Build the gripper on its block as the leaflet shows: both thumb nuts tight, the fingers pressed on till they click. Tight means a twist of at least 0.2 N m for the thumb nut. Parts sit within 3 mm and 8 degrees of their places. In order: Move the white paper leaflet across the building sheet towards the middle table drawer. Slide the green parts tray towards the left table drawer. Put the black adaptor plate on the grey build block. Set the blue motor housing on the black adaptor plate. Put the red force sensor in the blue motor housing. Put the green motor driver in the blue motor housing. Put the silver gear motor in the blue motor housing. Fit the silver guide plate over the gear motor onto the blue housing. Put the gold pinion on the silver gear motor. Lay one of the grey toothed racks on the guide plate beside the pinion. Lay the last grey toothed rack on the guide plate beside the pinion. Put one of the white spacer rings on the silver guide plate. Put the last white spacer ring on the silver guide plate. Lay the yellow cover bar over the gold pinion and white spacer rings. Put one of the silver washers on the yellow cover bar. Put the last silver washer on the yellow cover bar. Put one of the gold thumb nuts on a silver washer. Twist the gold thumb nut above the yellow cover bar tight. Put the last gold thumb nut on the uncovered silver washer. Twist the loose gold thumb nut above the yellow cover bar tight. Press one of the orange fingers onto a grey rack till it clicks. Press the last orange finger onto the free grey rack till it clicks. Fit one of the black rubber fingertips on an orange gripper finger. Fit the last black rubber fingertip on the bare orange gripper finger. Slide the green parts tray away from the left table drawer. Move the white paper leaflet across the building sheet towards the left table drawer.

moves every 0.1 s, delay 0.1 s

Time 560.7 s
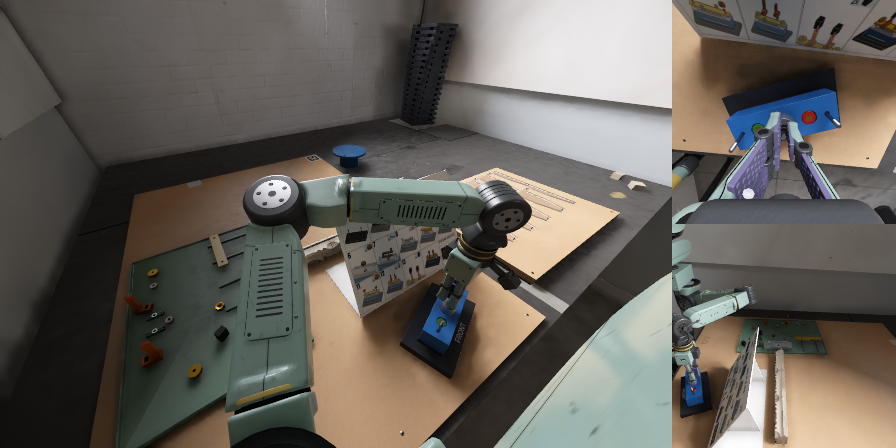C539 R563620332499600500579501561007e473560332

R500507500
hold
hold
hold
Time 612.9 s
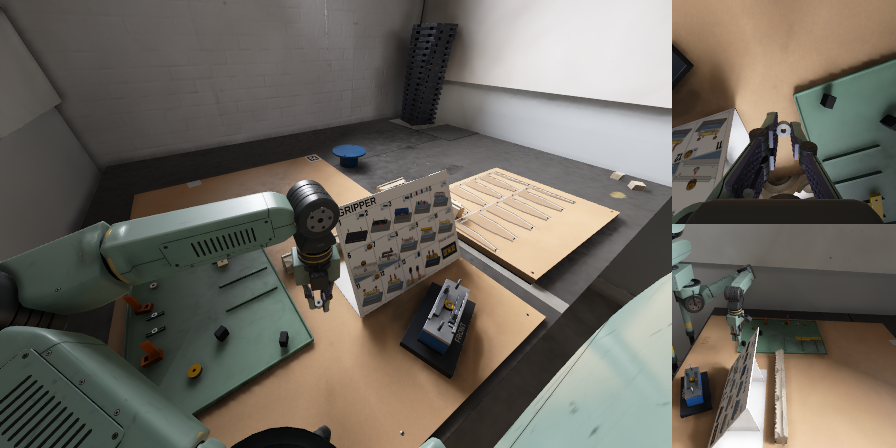C539 R491615327499600500403499476015e412557284

R554495507500497499500e535502550
R553495508500497499500e538505548
R555496509501497499500e544498543
R555496510501497500500e547505542
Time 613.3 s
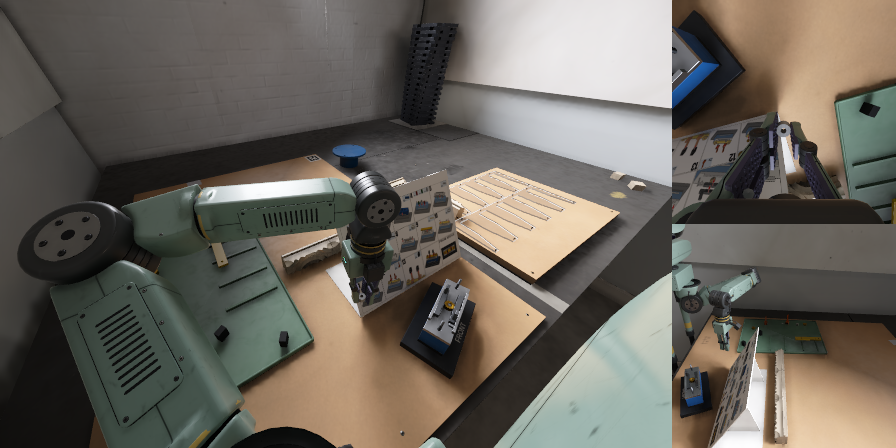C539 R515613330499600499404499472015e428554306

R554496511500497499500e547507537
R554498511500497499500e550500530
R554498512e551495524
R554497513501498499500e552495519
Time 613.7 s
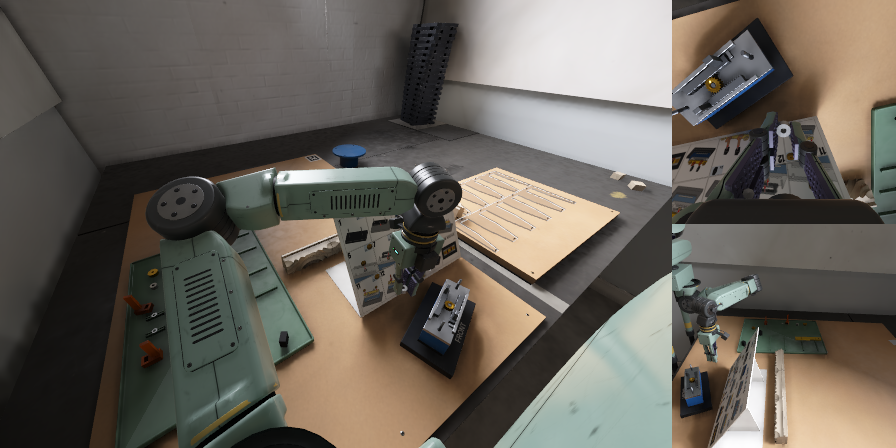C539 R539612334499600499405499467015e450555322

R554497514501497499500e552497516
R551498514501497499500
R545499513501497499500
R538501512
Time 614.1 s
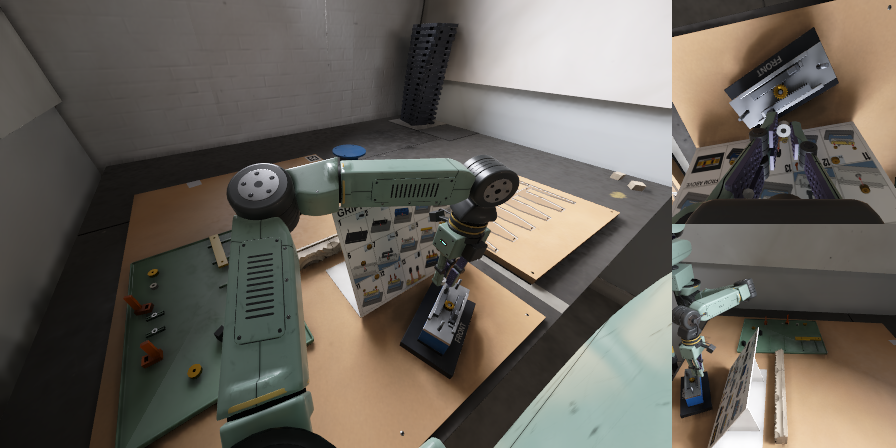C539 R562611340499600499407499464015e473554330

R524503509501499499500
R513505506
R505504503
hold
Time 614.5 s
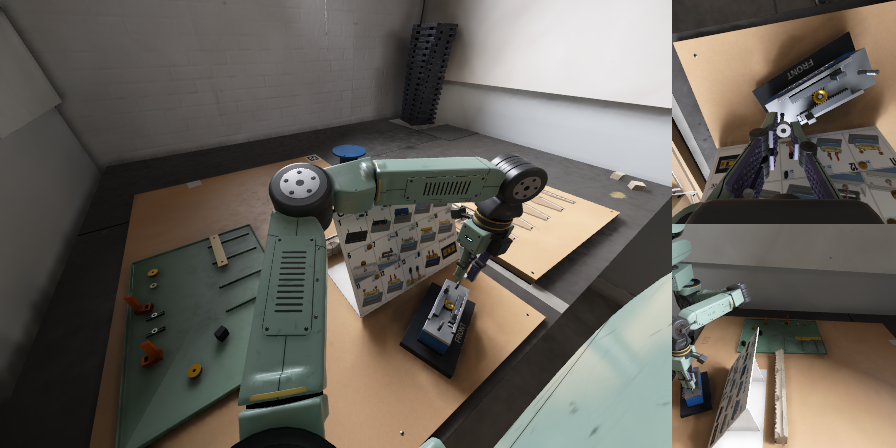C539 R574612344500600500408500462015e485555332

hold
hold
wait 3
R500503500500499501500
R499505500
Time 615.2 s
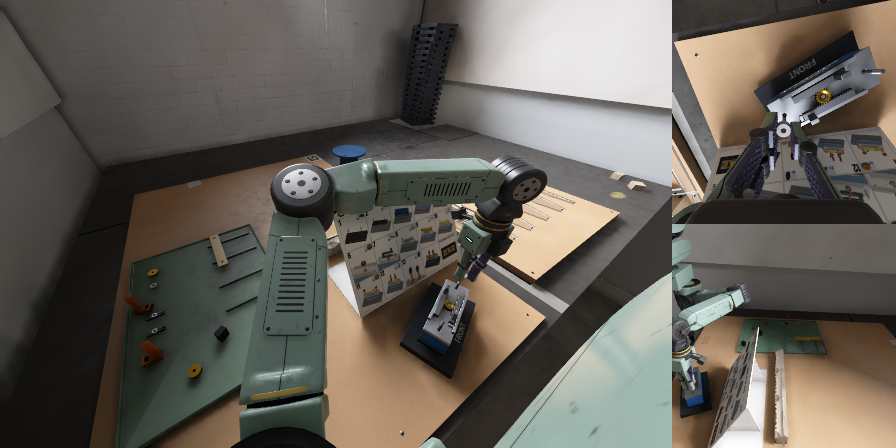C539 R574612344500600500408500462015e485555332

R499505500
R500505500
R500505500
R500504500
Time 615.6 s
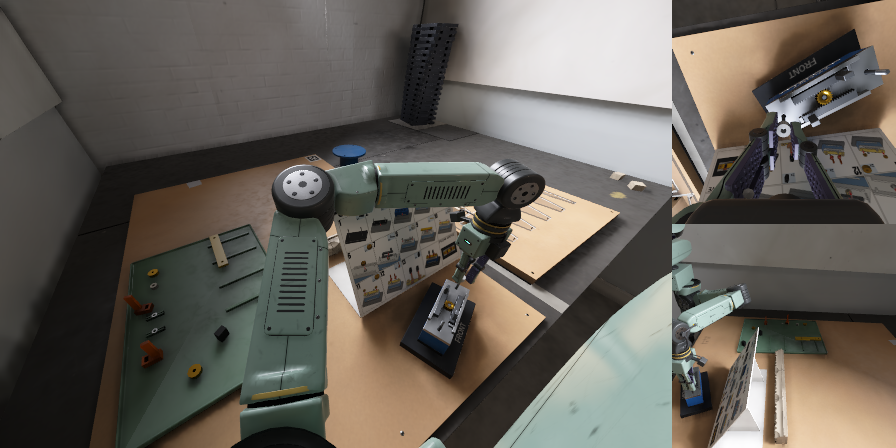C539 R574614344499600500408499461015e485556332

hold
hold
hold
R500504500
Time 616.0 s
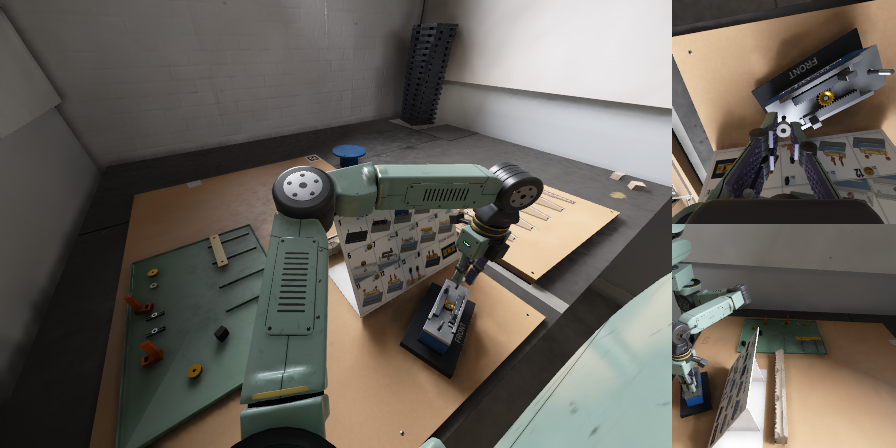C539 R574615344499600500408499461015e485556332

R500508500
R500509500
R500507500
R500504500
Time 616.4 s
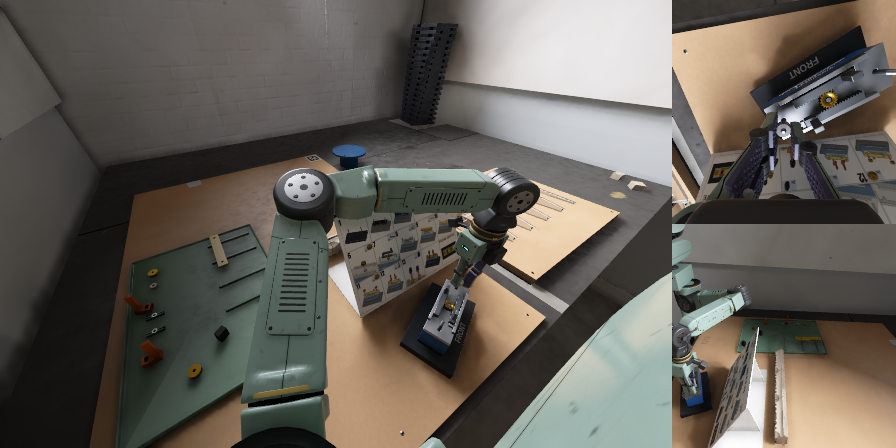C539 R574618344499600500408499461015e485557333

R500502500
hold
hold
R500504500
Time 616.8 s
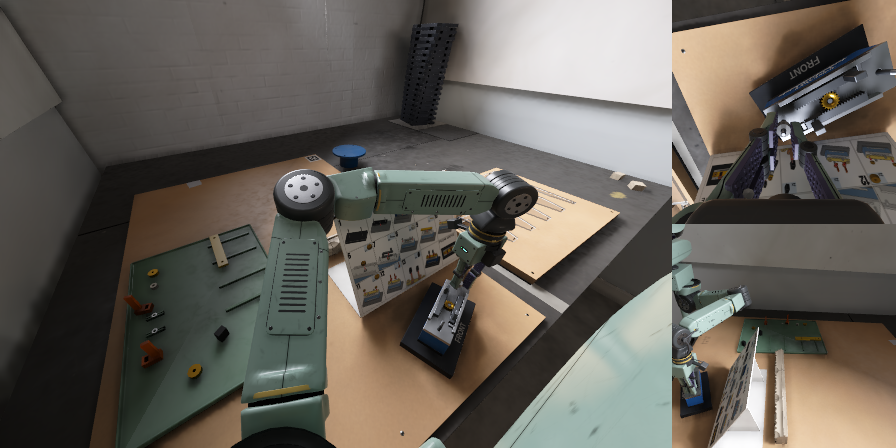C539 R574619344499600500408499461015e485558333

R500509500
R500509500
R500507500
hold
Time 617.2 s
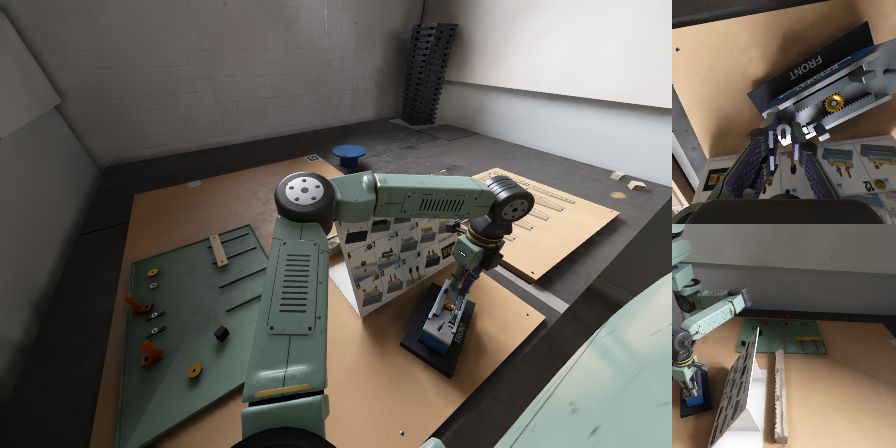C539 R574622344499600500408499461015e485559333

hold
R500501500500500500515
R500501500500500500508
hold
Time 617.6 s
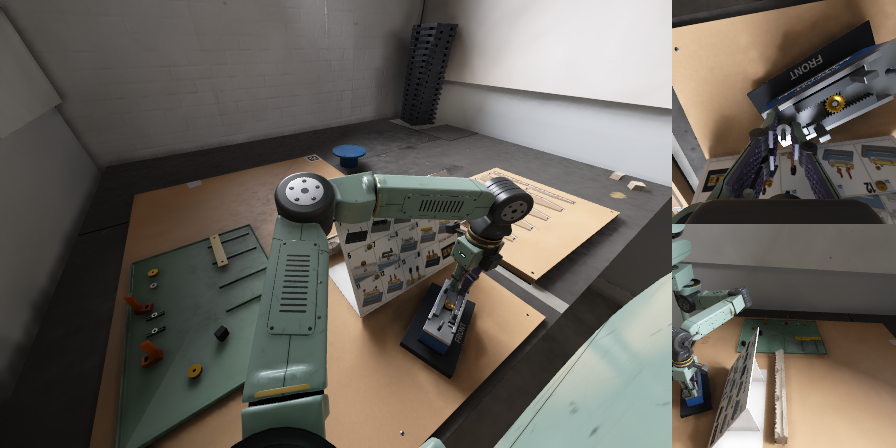C539 R574623344500600500408499461017e485559333

hold
R500499500
R500491500
R499480500
